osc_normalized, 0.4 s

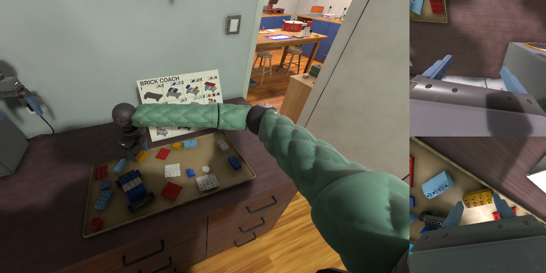R 718 163 38, 0 0 -100, 81 -59 0, 68. L 775 520 262, 0 0 -100, 0 100 0, 110. Camera 146 -12 606, 73 -16 -66, -21 -98 1

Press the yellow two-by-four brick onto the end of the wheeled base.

[-0.001, 0.000, -0.009, 0.000, 0.000, 0.000, -0.08, 0.000, 0.000, 0.000, 0.000, 0.000, 0.000, -1.00]
